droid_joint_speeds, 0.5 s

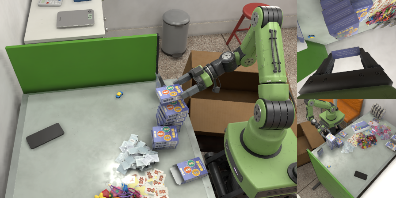R joints 98 48 6 131 -61 14 -84, 267 -265 958, 90 17 -40, -11 98 18, 77. Torso joints 195. Camera 545 588 1836, -12 -68 -73, -99 16 1

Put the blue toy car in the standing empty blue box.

[0.09, 0.04, -0.04, 0.06, -0.03, 0.17, -0.51, 0.22, 0.000]
